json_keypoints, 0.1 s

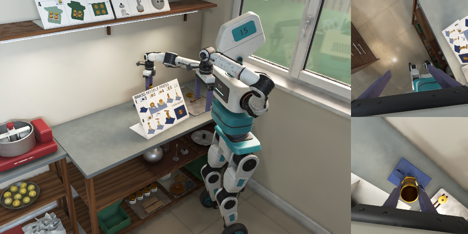R 400 -633 143, 0 0 -100, -62 -79 0, 51. L 333 167 452, 0 0 -100, 0 -100 0, 128. Base. Camera 956 1436 1222, -30 -80 -52, -94 33 5
{"right": {"points": [399.7, -632.6, 263.4, 421.8, -605.1, 143.4, 378.1, -660.7, 143.4]}, "left": {"points": [333.3, 167.2, 572.0, 333.2, 93.0, 452.1, 333.1, 241.0, 451.9]}, "base": [0.0, 0.0, 0.000]}

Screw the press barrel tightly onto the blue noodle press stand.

{"right": {"points": [399.9, -632.6, 263.5, 427.9, -621.2, 143.4, 372.0, -644.8, 143.5]}, "left": {"points": [333.2, 167.3, 572.0, 333.1, 93.1, 452.1, 333.0, 241.1, 451.9]}, "base": [-0.1, 0.0, 0.000]}
